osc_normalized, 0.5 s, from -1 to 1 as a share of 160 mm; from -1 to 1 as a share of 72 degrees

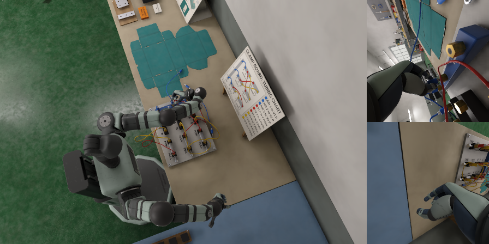R 496 -345 940, 64 -38 -67, -18 78 -60, 13, tips 13 22 105, 13 58 106, 5 36 62, -8 34 56. L 428 308 880, -75 -22 -63, 28 -96 -1, 2, tips 13 -30 104, 15 -51 106, 6 -38 53, -8 -36 47. Base. Camera 316 -376 2408, 8 33 -94, 94 -33 -4

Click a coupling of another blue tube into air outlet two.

[-0.001, -0.002, 0.000, 0.000, 0.000, 0.000, 0.67, 0.000, 0.000, 0.000, 0.000, 0.000, 0.000, 0.000, 0.000, 0.000, 0.000, 0.000, 0.000, 0.017, 0.006, -0.045, -0.002, -0.003, 0.175, 1.00, 0.009, -0.043, -0.021, 0.010, 0.048, -0.029, 0.000, 0.000, 0.000, 0.000, 0.000, 0.000, 0.000, 0.000, 0.000]
